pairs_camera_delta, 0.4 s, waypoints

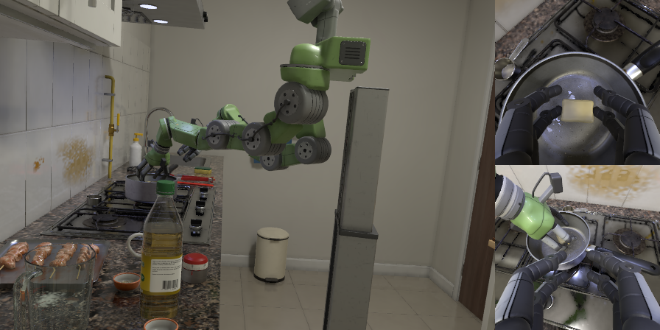R -264 -40 1822, -73 68 -11, -28 -15 95, 30, tips 19 -23 146, 18 23 147, -18 23 147, -18 -23 147. L -391 58 1759, -39 78 49, 76 -3 65, 47, tips 18 31 146, 18 -31 146, -18 -31 147, -18 32 146. Base. Camera 441, 8 -99 -14

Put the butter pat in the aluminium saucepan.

R: position x=+0 y=+0 z=+0 grip=+1 thumb thumb_x=+0 thumb_y=+0 thumb_z=+0 index index_x=+0 index_y=+0 index_z=+1 middle middle_x=+0 middle_y=+0 middle_z=+1 ring ring_x=+0 ring_y=-1 ring_z=+0 | L: position x=-2 y=+33 z=+5 rotation rx=+0.1 ry=+0.0 rz=+0.1 grip=+1 thumb thumb_x=+0 thumb_y=+0 thumb_z=+0 index index_x=+0 index_y=+0 index_z=+0 middle middle_x=+0 middle_y=+2 middle_z=-1 ring ring_x=+0 ring_y=-3 ring_z=+0 | base forward=+0 left=+0 turn_left=+0.0
